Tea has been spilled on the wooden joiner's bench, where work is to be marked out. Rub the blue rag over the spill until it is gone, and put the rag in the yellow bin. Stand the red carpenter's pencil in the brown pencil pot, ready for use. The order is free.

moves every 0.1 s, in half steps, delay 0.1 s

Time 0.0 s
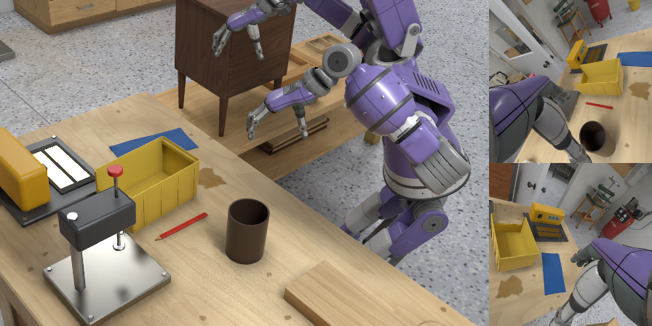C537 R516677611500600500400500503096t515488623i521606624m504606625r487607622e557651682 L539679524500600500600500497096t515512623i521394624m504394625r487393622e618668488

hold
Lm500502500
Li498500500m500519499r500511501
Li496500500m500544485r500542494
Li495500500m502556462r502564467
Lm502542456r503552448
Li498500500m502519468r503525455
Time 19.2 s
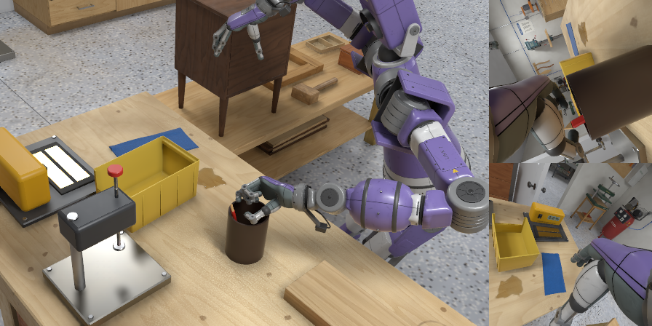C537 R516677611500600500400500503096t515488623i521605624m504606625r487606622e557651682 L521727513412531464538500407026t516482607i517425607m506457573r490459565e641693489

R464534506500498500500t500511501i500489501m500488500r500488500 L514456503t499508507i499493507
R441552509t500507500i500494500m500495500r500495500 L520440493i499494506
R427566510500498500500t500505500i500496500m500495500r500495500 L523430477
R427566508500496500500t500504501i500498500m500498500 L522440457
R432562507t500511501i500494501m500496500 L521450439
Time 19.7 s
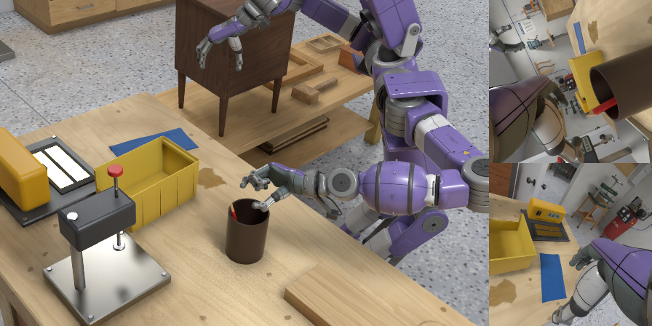C537 R501691613501600500400501501080t515500624i521594625m504595625r488595622e553660682 L526713508412531464538500407038t515490614i515417615m506457574r490460566e647674491

R431562508500498502500t500501500i500499500m500498500 L522454427
R423568510500498502500m500499500 L524452419
R417576510498496500500 L524456423
R419582510 L519466441
R423584510500498502500 L510480462
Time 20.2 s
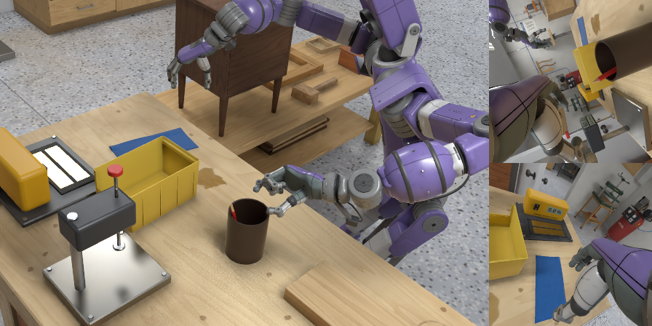C537 R480710616501600500400501498077t515501624i521593626m504593625r488594622e549672678 L532701490412531464537500407038t515489614i515417615m506457574r490460566e648653498

R429588508500498502500t500499500 L505492482
R436592507500498502500
R442598507500498502500
R450600505500498502500
R458602506
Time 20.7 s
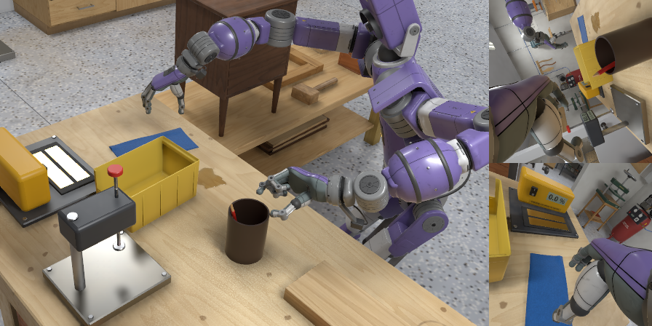C537 R464735618501600500400501496078t515500624i521593625m504593625r488594622e546686668 L533700487412531464538500407038t515489614i515417615m506457574r490460566e648652499

R468590504
R478568501
R486542499
R494520500
hold
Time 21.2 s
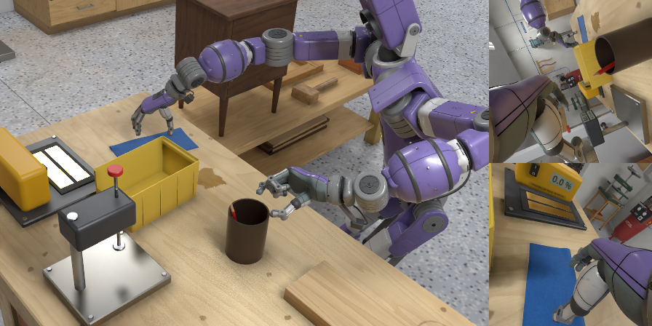C537 R459751619501600500400501496078t515500624i521593625m504593625r488594622e546694660 L533700487412531464538500407038t515489614i515417615m506457574r490460566e648652499

hold
R500520500
R500538498
R500544498
R498534500
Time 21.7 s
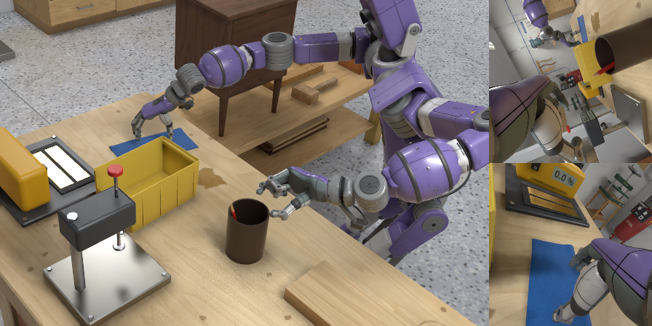C537 R458757619500600500400500496078t515500624i521593625m504593625r488594622e547697658 L533700487412531464538500407038t515489614i515417615m506457574r490460566e648652499

R500530500
R502524500
R500514500
hold
hold
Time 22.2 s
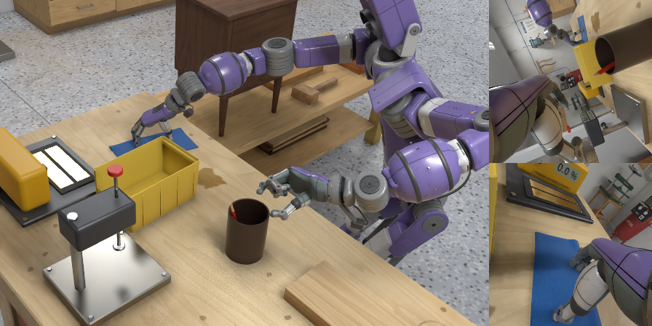C537 R458761618500600500400500496078t515500624i521593625m504593625r488594622e547700657 L533700487412531464538500407038t515489614i515417615m506457574r490460566e648652499

Rt501508500i500493500m500493500r500493500
Rt503523500i500485500m500489501r499485500
Rt502525502i503493502m498493503r497489502
R502506500t503525500i502486500m499492502r497492502
Rt503524498i501486499m499490501r498492502
